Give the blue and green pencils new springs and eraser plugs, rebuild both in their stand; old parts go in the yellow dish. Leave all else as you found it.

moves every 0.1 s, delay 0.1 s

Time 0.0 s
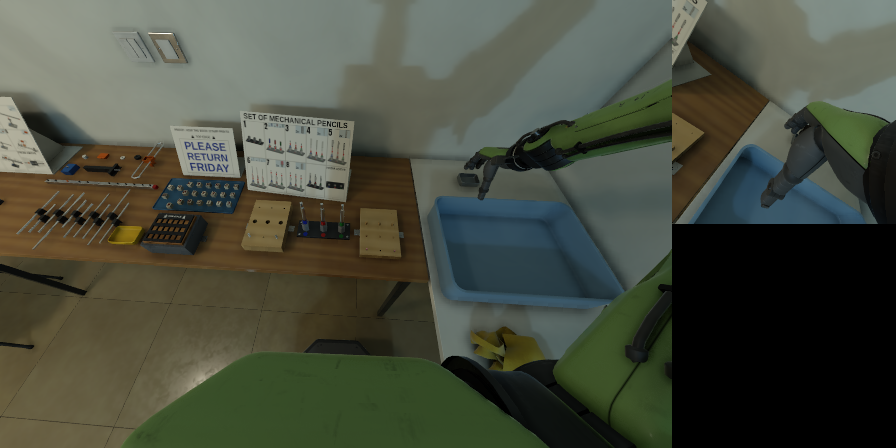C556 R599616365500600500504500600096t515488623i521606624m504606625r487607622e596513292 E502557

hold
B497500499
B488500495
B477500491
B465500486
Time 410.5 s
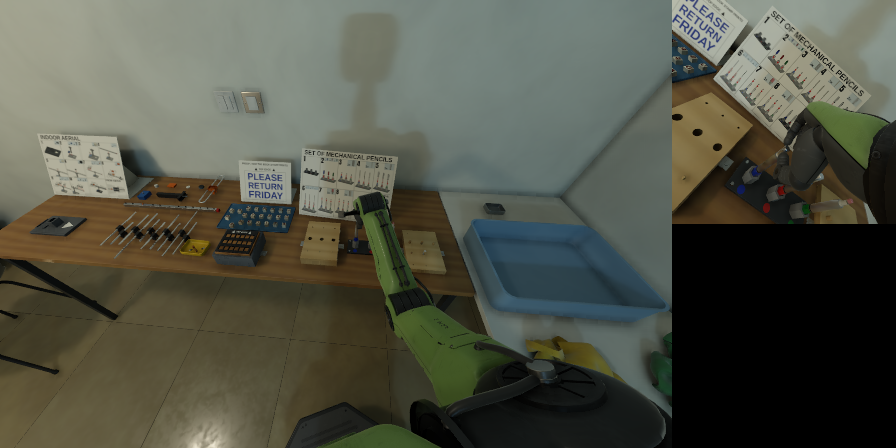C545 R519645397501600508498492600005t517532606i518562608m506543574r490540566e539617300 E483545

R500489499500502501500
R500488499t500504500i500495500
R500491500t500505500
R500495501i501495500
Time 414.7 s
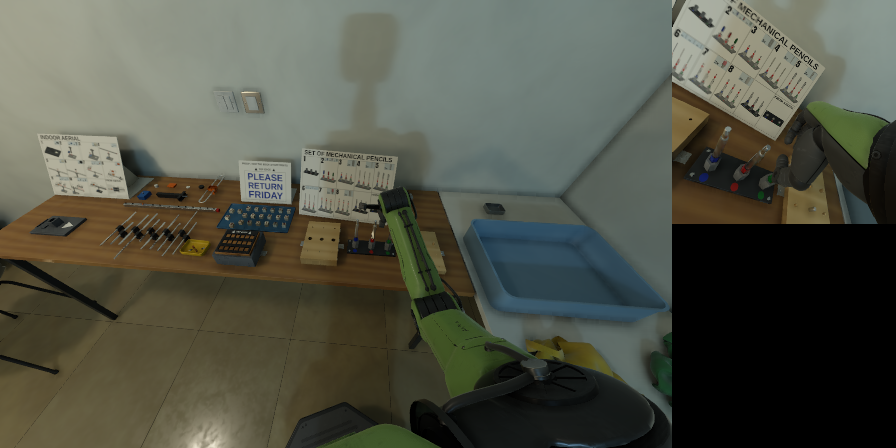C545 R543638393502600508526491596010t517529606i518565608m507543574r490540566e554617298 E483545

R549500490500518500500
R548500491500518500500
R546500491500517499500
R545500491499517499500
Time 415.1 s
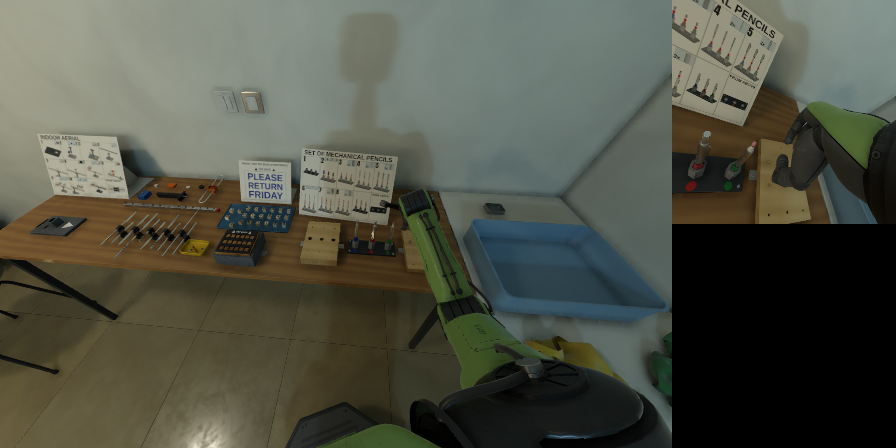C545 R564638389504600508550491586010t517529606i518565608m507543574r490540566e567615295 E483545

R545503491499517500500
R542509491500516500500
R530525493
R517540496500500500500
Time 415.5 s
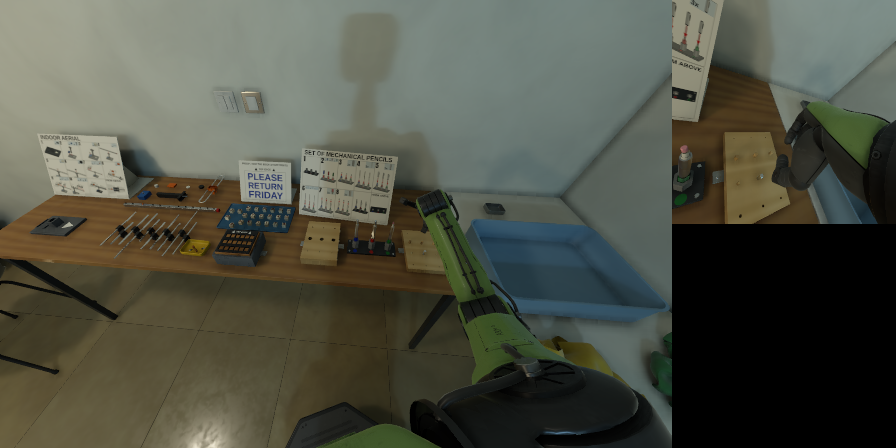C545 R582640385506600506570491571010t517529606i518565608m507543574r490540566e576612293 E483545

R507546498500494500500
R502543499500492500500
R500536499500493500500
R500528500500494500500
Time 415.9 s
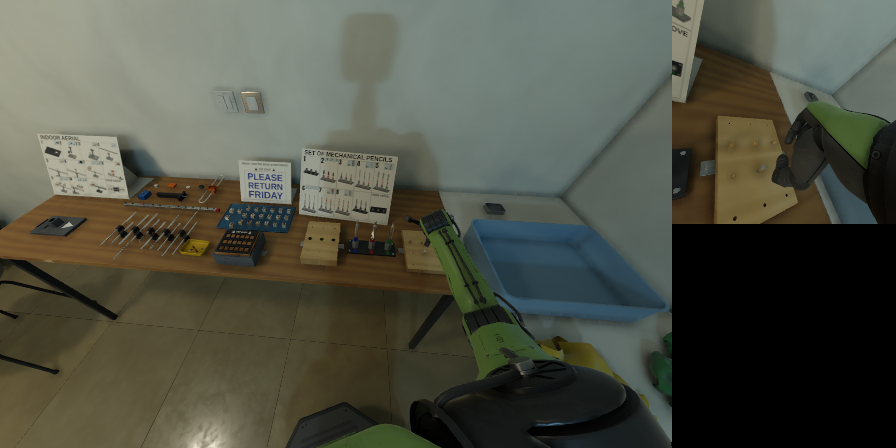C545 R587658384506600506567491574010t517529606i518565608m507543574r490540566e576615288 E483545

R500519500501496500500
R499513500501497500500
hold
hold
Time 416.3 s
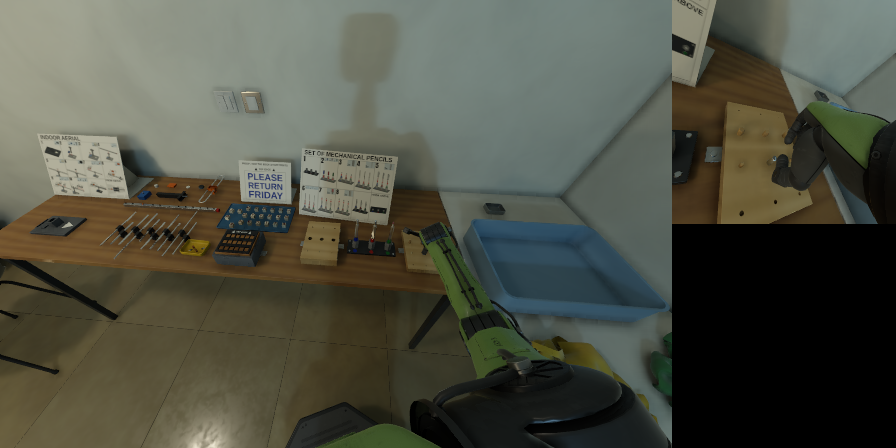C545 R587667384505600507561491578010t517529606i518565608m507543574r490540566e575617287 E483545

R500499500
hold
hold
R500506500500499500500
R500512500500498500500
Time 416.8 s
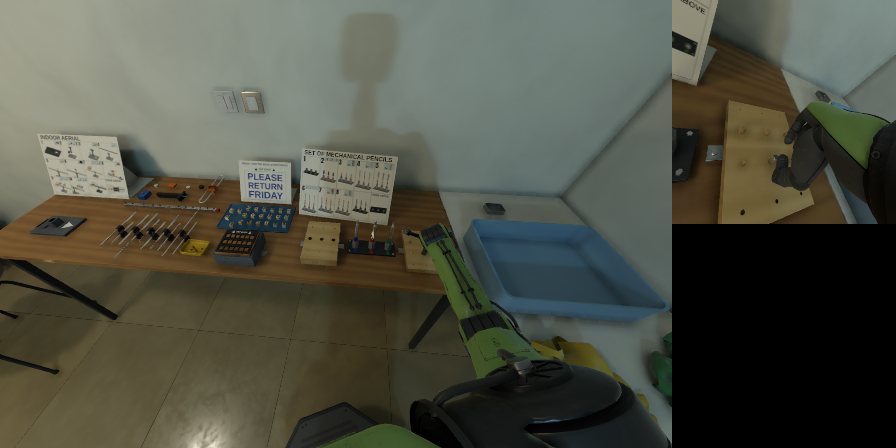C545 R587668384505600507561491579010t517529606i518565608m507543574r490540566e575617287 E483545

R500516500500497500500
R500516500500497500500
R500513500500497500500
R499509500500498500500
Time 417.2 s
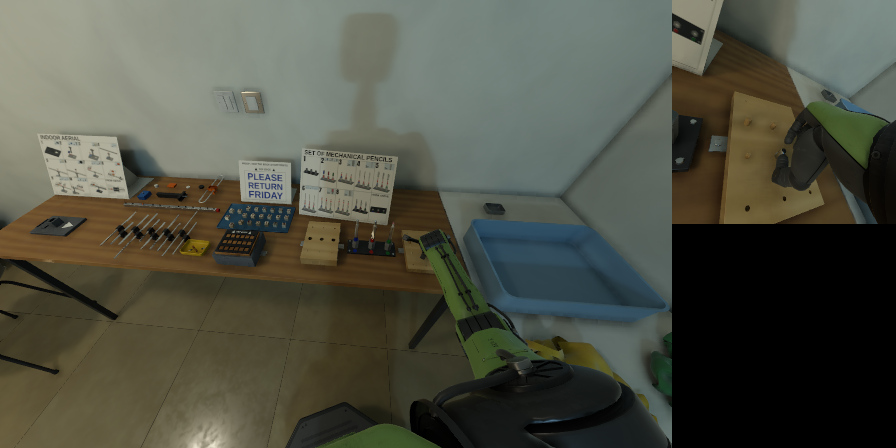C545 R587674384505600507558491581010t517529606i518565608m507543574r490540566e574618287 E483545

hold
hold
R500500500
Rt500504500i501495500
hold
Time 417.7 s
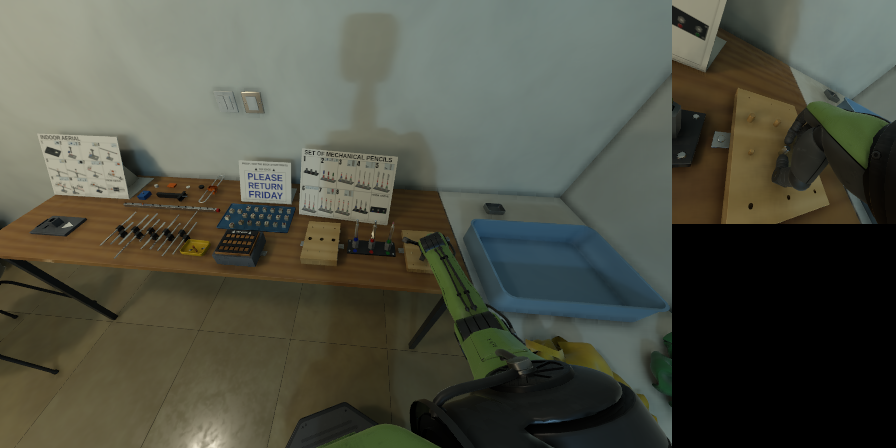C545 R587676384505600507557491582010t517529606i518565608m507543574r490540566e573618287 E483545

Rt500504500i501495500
Rt500503500i500495500
Ri500495500
Rt500502500i500495500
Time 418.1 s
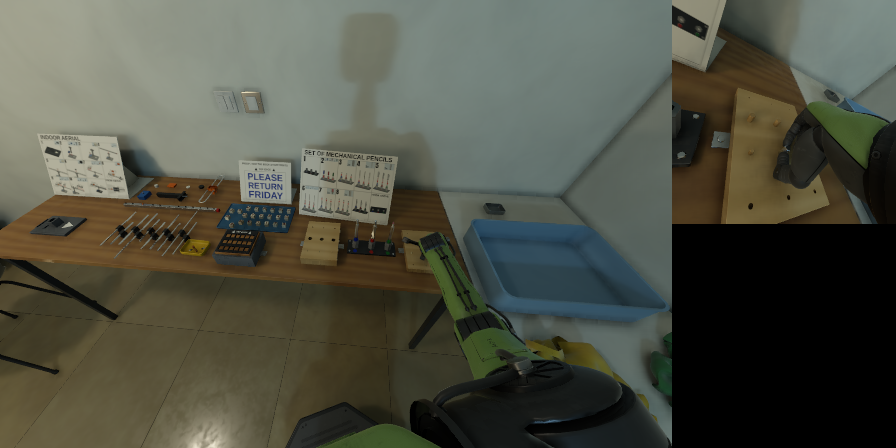C545 R587676384505600507557491582002t517534607i518558608m507543574r490540566e573618287 E483545

Rt500502500i501495500
Rt500500499i500499499
Rt501502498i501497498m500500498r500500498
Rt501504497i501496497m500500497r500500497
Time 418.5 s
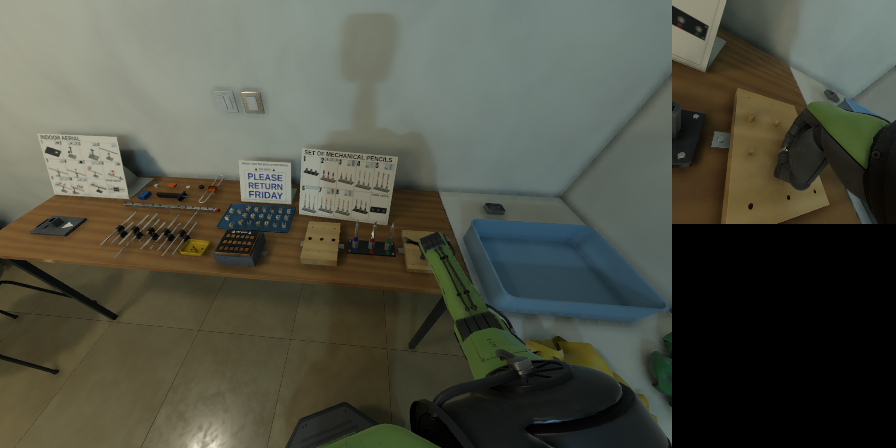C545 R587676384505600507557491582000t517534607i519555608m507543574r490540566e573618287 E483545

hold
Rt501506498i501495498m500500497r500500497
Rt500505498m500500497r500500497
Rm500500497
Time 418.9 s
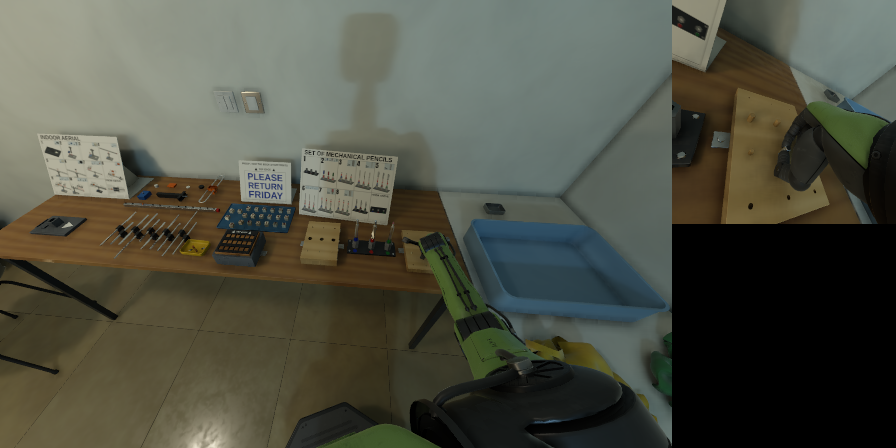C545 R587676384505600507557491582000t518535606i519555608m507544570r490540563e573618287 E483545

Ri500494497m500500497r500500497
Rt501505498m500500497
hold
R500499500i501495497m500500497r500501497
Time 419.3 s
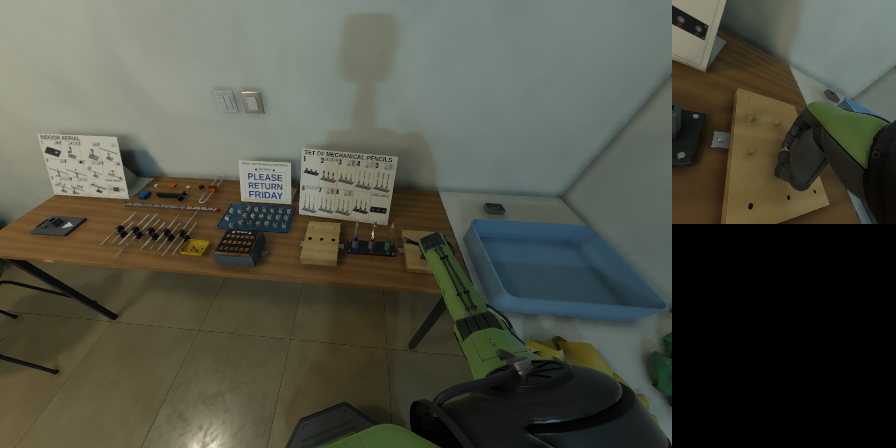C545 R587676384505600507557491582000t517535606i519554608m507544566r490540559e573618287 E483545

R500497500
R500494500500501500500
R500492499500502500500m500501498r500501499
R500491499500502500500
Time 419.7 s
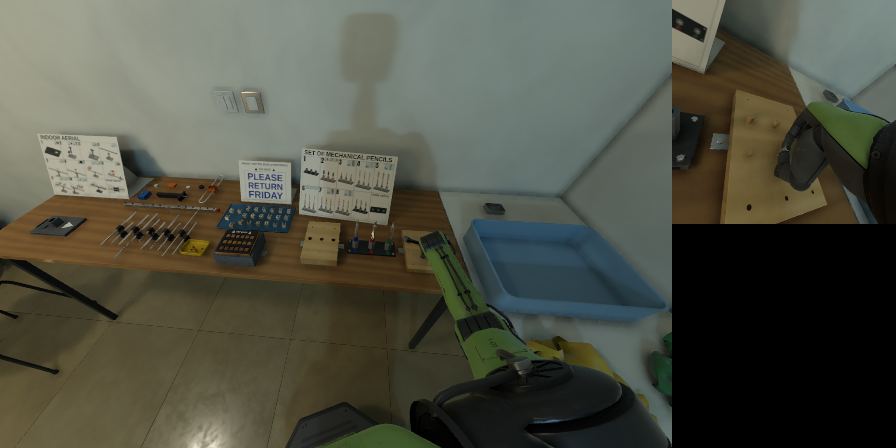C545 R587674384505600507557491581000t518535606i519554608m507544564r490541557e573618287 E483545

R500491500500502500500
R500487500500502500500
R500480500500504500500
R500471500500506500500
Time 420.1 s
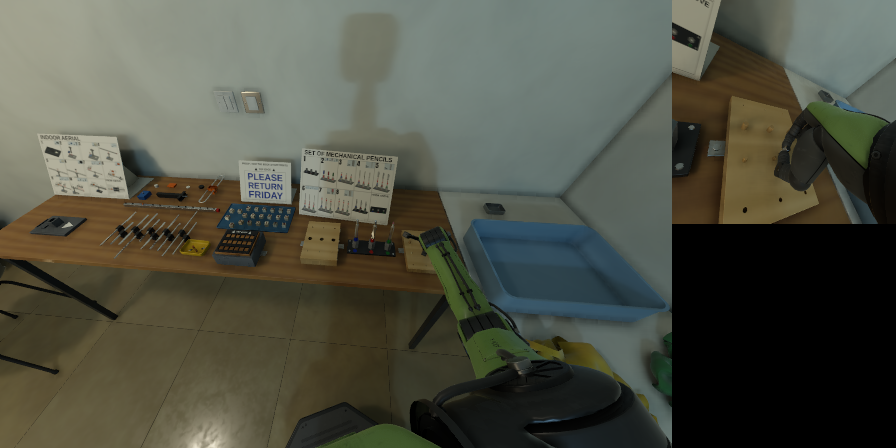C545 R587670384505600507560491579000t518535606i519554608m507545563r490542556e574617287 E483545

R499460500500508500500
R499453500499509500500
R500449500499510500500
R493452503499507501500
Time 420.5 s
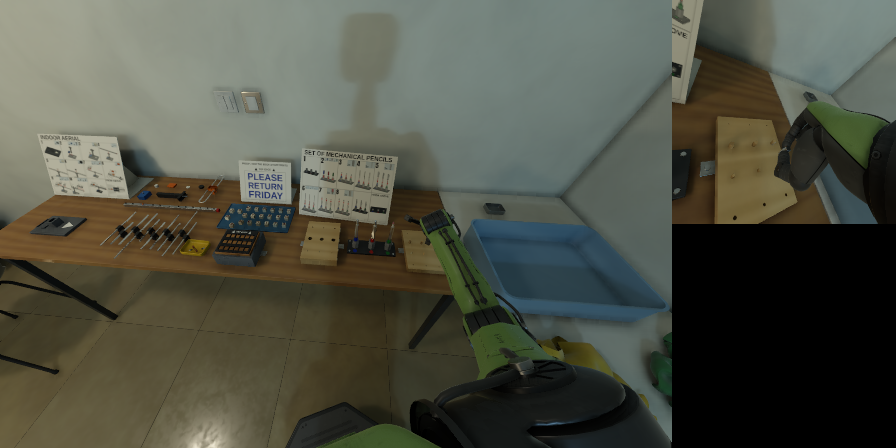C545 R587652384506600506569491572000t518535606i519554608m507545563r490542556e577614289 E483545

R480461506497502503500
R466474510494498505500
R457489514492495507500
R454498516492493508500
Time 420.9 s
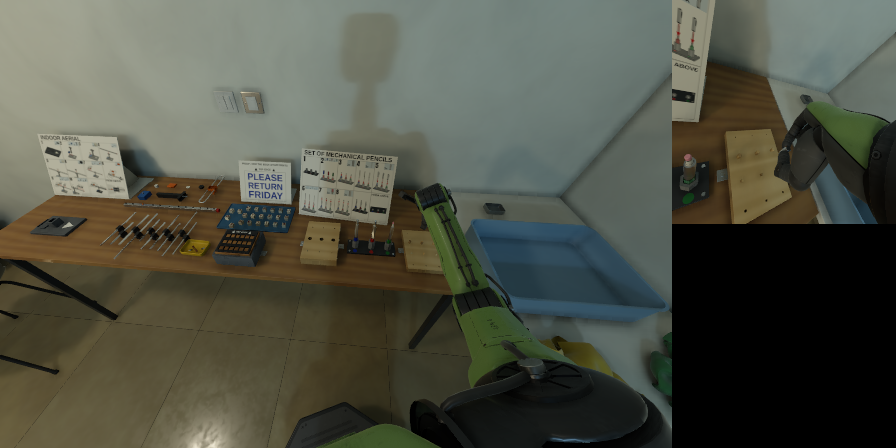C545 R576638387501600501571499570000t518535606i519554608m507545563r490542556e573611297 E483545

R456501515493492507500
R461500512494491505500
R468500510496490503500
R476500508498491502500
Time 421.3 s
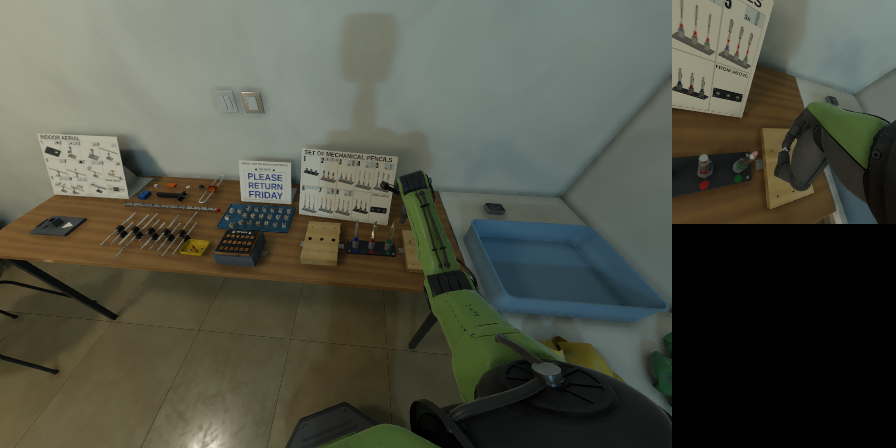C545 R559638392493599490561512578000t518535606i519554608m507545563r490542556e559608306 E483545

R483500505499494501500
R491500503500496500500
hold
hold
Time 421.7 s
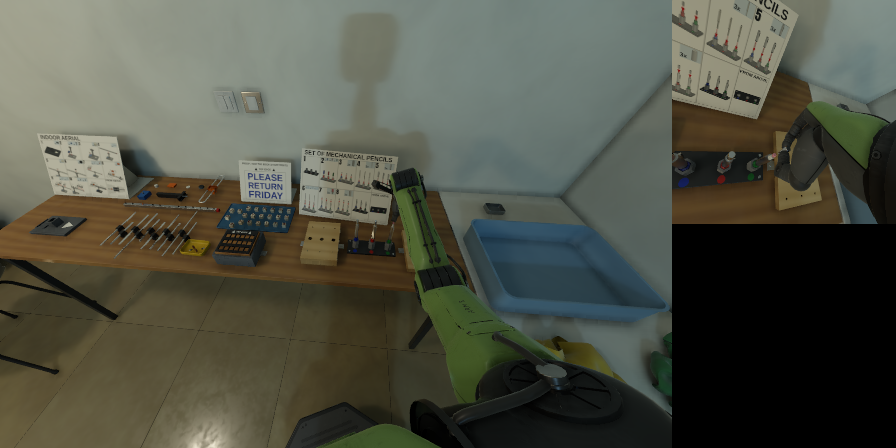C545 R553638394493599488554514583000t518535606i519554608m507545563r490542556e554607309 E483545

R499500500
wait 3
R499503501500499500500
R498505502
R498506502500499500500
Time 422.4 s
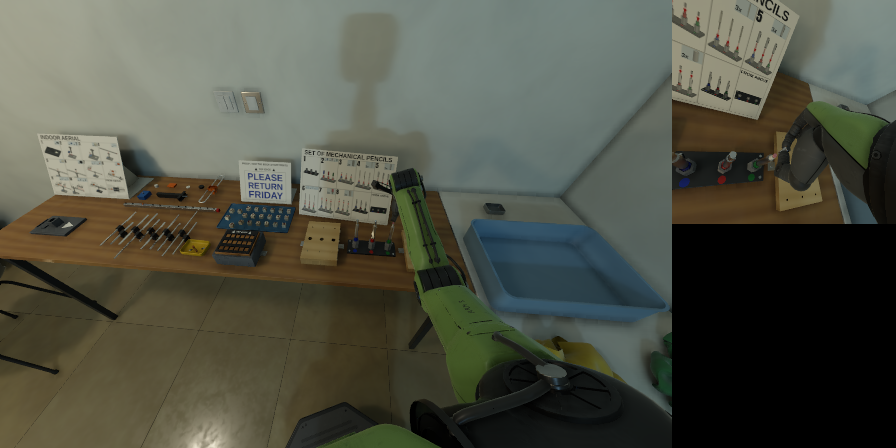C545 R553638394493599488554514583000t518535606i519554608m507545563r490542556e554607309 E483545

R499505501
R500504500
R500503499
hold
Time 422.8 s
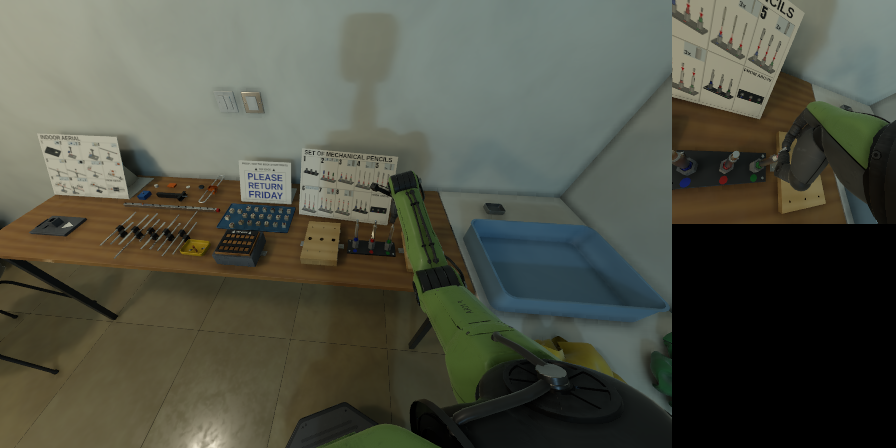C545 R552641395492599488553514584000t518535606i519554608m507545563r490542556e554608308 E483545

R499501500
R500501500
R500501500
R500501500
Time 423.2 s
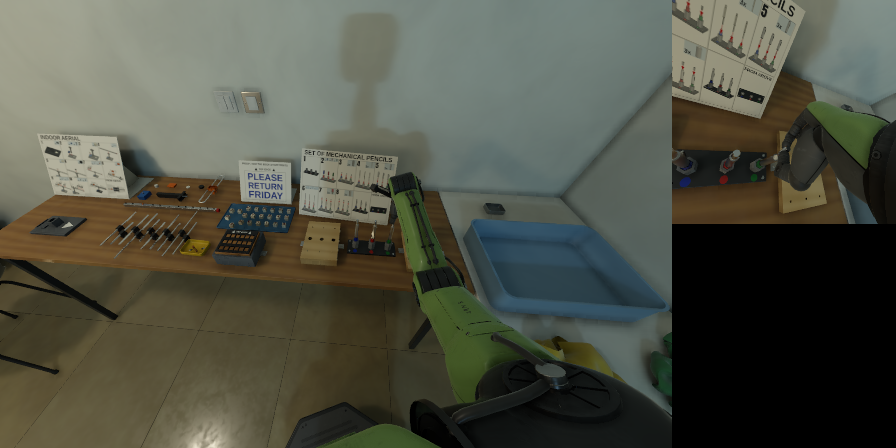C545 R552641394492599488553514584000t518535606i519554608m507545563r490542556e554608308 E483545

R499501500500499500500
R499501499503496498500
R499500498505494497500
R499500498507493496500
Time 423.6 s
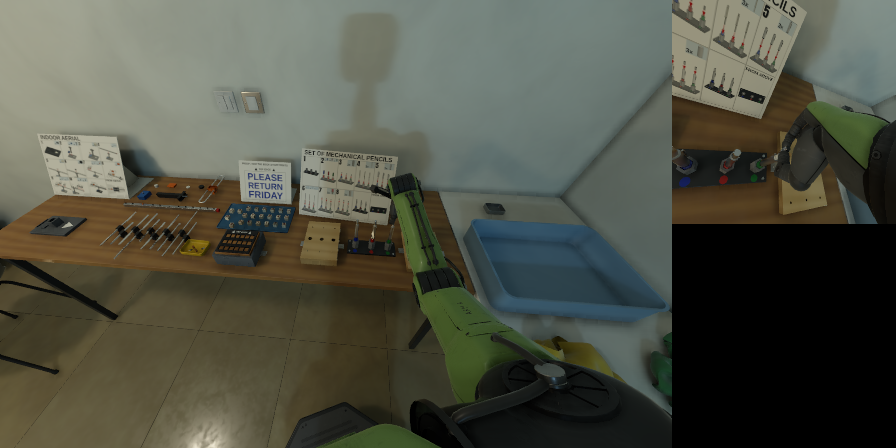C545 R552642394494599490551512585000t518535606i519554608m507545563r490542556e554609307 E483545

R499500499508492496500
R499501499510490495500
R499501499511489495500
R499501499508493497500
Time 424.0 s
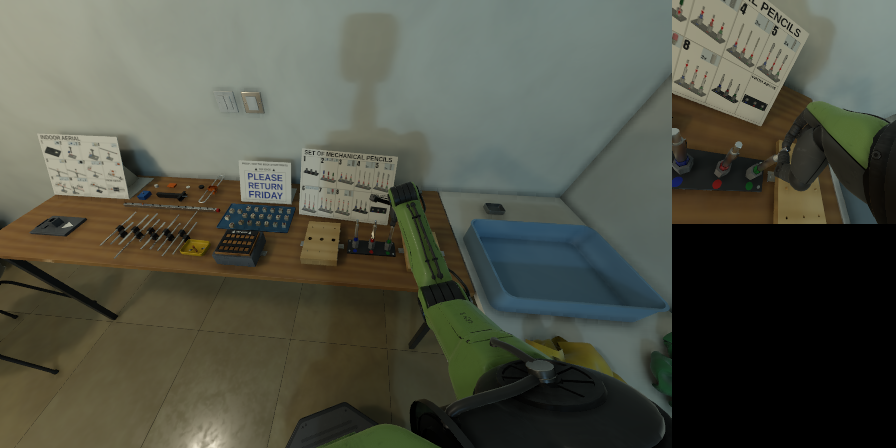C545 R552642394500600501540499591000t518535606i519554608m507545563r490542556e557614301 E483545

R500501499
R501502500
R501502500
R500502500
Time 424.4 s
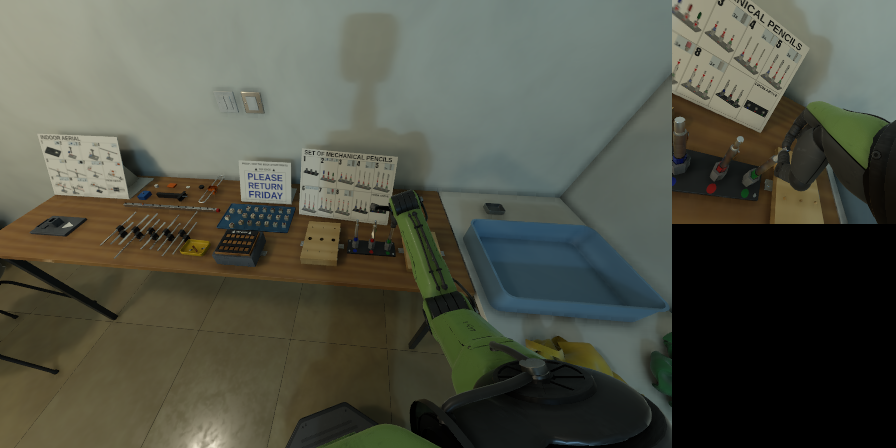C545 R552643394503600508535491593000t518535606i519554608m507545563r490542556e559616298 E483545

hold
hold
hold
R500500500
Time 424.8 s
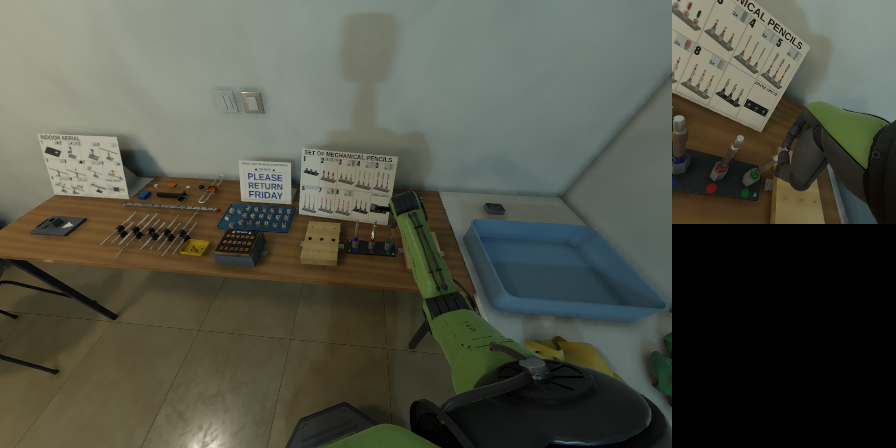C545 R552643394503600508535491593000t518535606i519554608m507545563r490542556e559616298 E483545

hold
hold
R500501500
R500502500
R500503500
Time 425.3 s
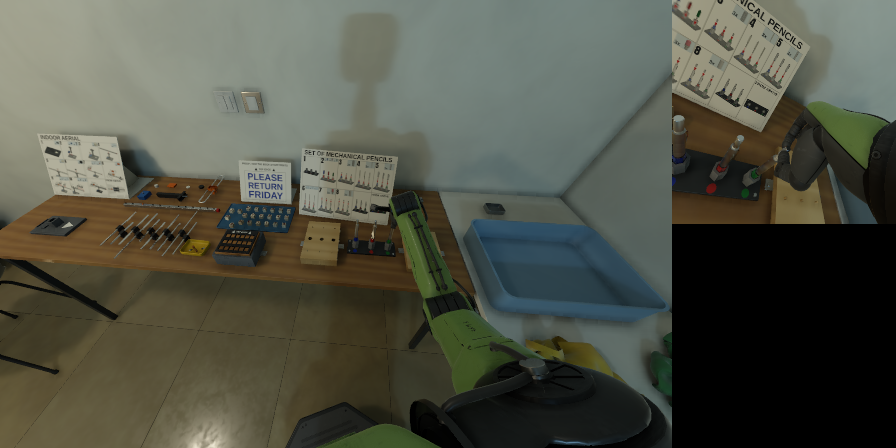C545 R552643394503600508535491593000t518535606i519554608m507545563r490542556e559616298 E483545

R500504499500499500500
R500505499
R500506500t501503499r500501500
Rt500501500i500498499
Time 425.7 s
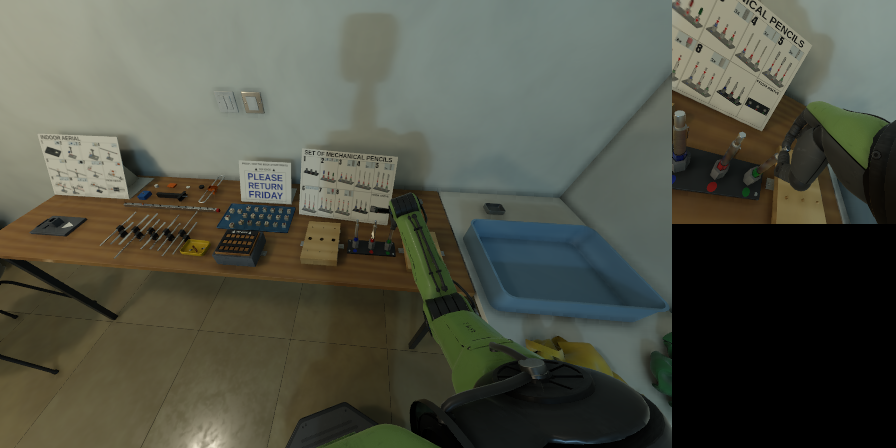C545 R552645394503600508534491594000t518535606i519554608m507545563r490542556e559617297 E483545

R500501500t500499500i500501500r500499500
Rt500498500i500502500r500499500
Rt500496501i500504500
Rt500496500i500504500
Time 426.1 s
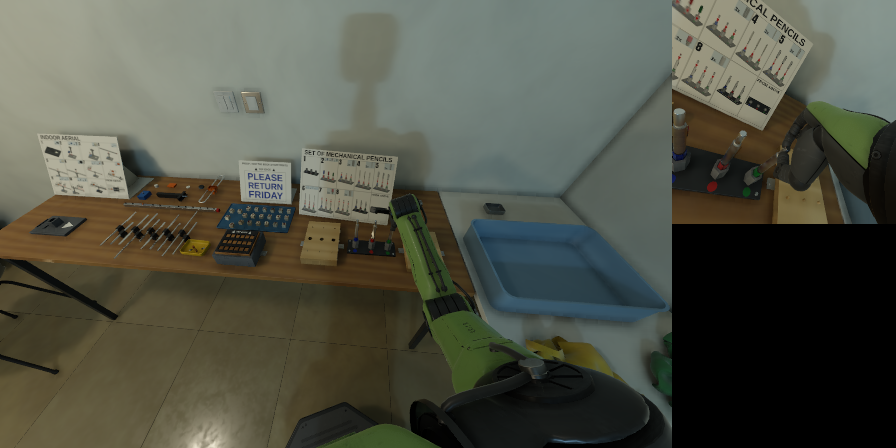C545 R552646394503600508534491594002t518533606i519556608m507545563r490542556e559617297 E483545

Ri499505500m500500501r500500501
Rt500501499i499504500m500499506r500499505
Rm500498507
Rt500502500m500498507r500499506
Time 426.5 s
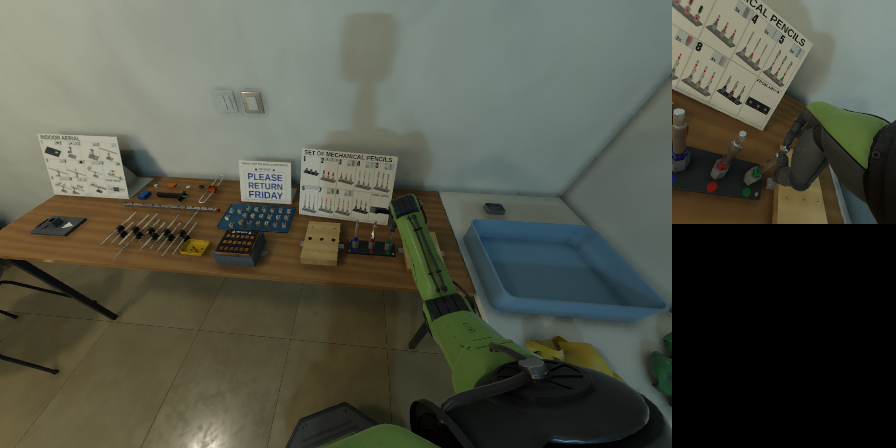C545 R552646394503600508534491594007t518530606i518561608m507544566r490541559e559617297 E483545

Rm500500506r500499505
Rr500499504
Rm499501503r500500503
hold
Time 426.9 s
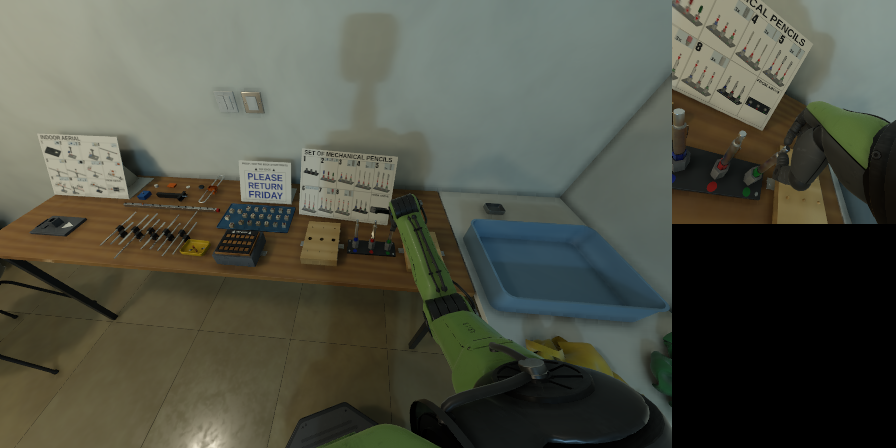C545 R552646394503600508534491594006t518532606i518562608m507543573r490540565e559617297 E483545

hold
R500496499
R500492499500501500500
R500488499
R500488500500501500500t500504500i501496500
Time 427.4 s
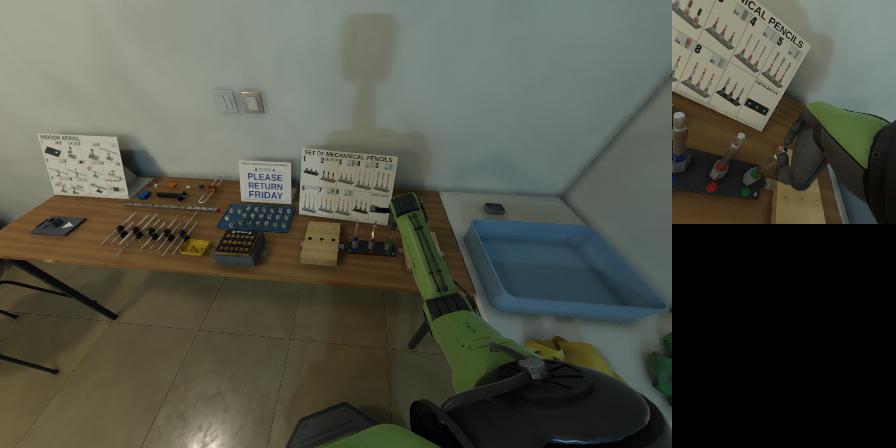C545 R552644394503600508535491593006t518532606i518562608m506543574r490540566e559617297 E483545

R500491500t500505500i501495500
R500495500i501495500
Ri500495500
Ri500495500
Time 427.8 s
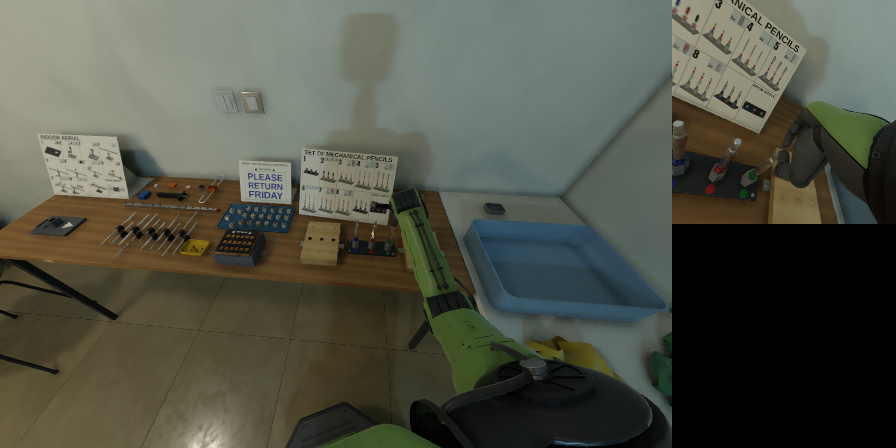C545 R552640394503600508535491593000t518536606i519558608m506543574r490540566e559616298 E483545

Rt500501500i500495500
Rt500502500i501495499
Rt500503500
Rt500504500
